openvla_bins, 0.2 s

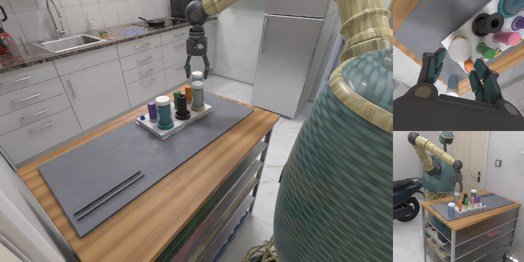R 4 -253 926, 1 80 60, -99 -7 11, 64. Base. Camera 546, -2 -80 -60

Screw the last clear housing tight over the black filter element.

128 100 148 128 106 112 168 128 128 128
